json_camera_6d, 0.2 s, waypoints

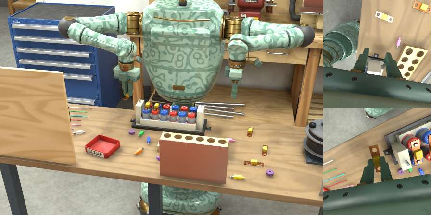R -150 -66 1759, 1 88 48, 92 18 -35, 15. L 302 -60 1627, 1 87 49, -22 48 -85, 38. Base. Camera 917, -1 -87 -49
{"right": {"position": [-0.150, -0.066, 1.759], "rotation": [0.396, -0.445, 0.803, 0.918, 0.182, -0.352], "gripper": 0.015}, "left": {"position": [0.302, -0.060, 1.627], "rotation": [0.976, 0.095, -0.195, -0.217, 0.480, -0.850], "gripper": 0.038}, "base": [0.000, 0.000, 0.000]}

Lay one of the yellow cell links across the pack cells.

{"right": {"position": [-0.110, -0.083, 1.729], "rotation": [0.404, -0.449, 0.797, 0.915, 0.190, -0.356], "gripper": 0.000}, "left": {"position": [0.302, -0.059, 1.626], "rotation": [0.976, 0.096, -0.194, -0.216, 0.472, -0.855], "gripper": 0.038}, "base": [0.000, 0.000, 0.000]}
